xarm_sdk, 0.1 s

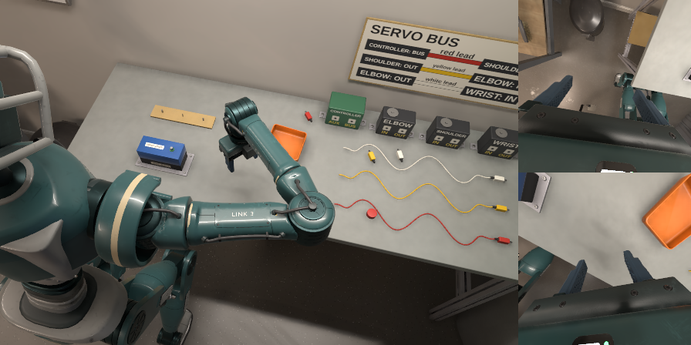R 357 -330 114, 1 1 -100, 76 -65 0, 67. L 332 395 268, 0 0 -100, 0 -100 0, 110. Base. Camera -179 -498 1031, 48 11 -87, 24 -97 1
right.set_servo_cartesian([357.1, -330.1, 113.9, 179.9, -0.5, 49.2])
right.set_gripper_position(520)
left.set_servo_cartesian([332.3, 395.0, 268.2, 180.0, 0.0, 0.1])
left.set_gripper_position(850)
base.move(0.0, 0.0, 0.0)

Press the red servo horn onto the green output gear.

right.set_servo_cartesian([356.6, -386.2, 113.4, 179.5, -0.5, 36.2])
left.set_servo_cartesian([332.4, 395.0, 268.1, 180.0, 0.0, 0.0])
